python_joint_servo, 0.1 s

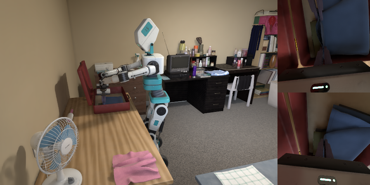R joints 69 8 -72 52 -102 78 -62, 574 -8 85, -1 29 -96, -98 -19 -4, 5. L joints 84 33 -104 80 94 -58 -34, 549 127 84, 9 -25 -96, -98 -19 -5, 5. Torso joints 382. Base. Camera 248 1788 783, -3 -94 -34, -100 4 -2
right.servo_j([1.203, 0.141, -1.263, 0.911, -1.779, 1.360, -1.075])
right.gripper.move(0.005)
left.servo_j([1.471, 0.568, -1.814, 1.397, 1.647, -1.016, -0.591])
left.gripper.move(0.005)
torso.move(0.382)
base.move(0.000, 0.000, 0.000)

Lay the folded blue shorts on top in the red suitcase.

right.servo_j([1.207, 0.104, -1.264, 0.828, -1.779, 1.343, -1.120])
right.gripper.move(0.004)
left.servo_j([1.451, 0.543, -1.804, 1.332, 1.662, -1.018, -0.634])
left.gripper.move(0.000)
